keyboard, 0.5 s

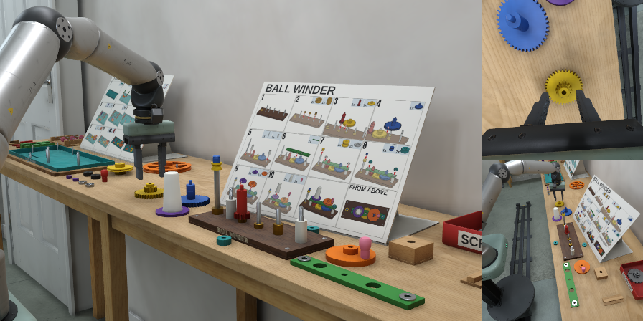R -216 273 1392, 0 100 0, -89 0 -45, 44. Base. Camera 328, 0 17 98, 100 1 0

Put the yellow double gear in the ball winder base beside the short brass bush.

> a2 f12 s1 q4
